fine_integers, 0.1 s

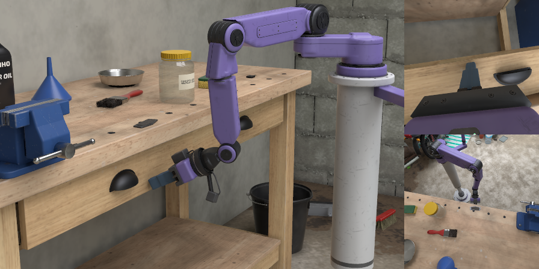R 537 -18 732, 74 -49 -46, 55 84 0, 0. Camera 796 1564 1266, -23 -94 -25, -97 24 -1
53684,-1840,73177,5863,19797,-3607,0

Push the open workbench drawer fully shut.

55127,-3331,73175,5890,19766,-3618,0
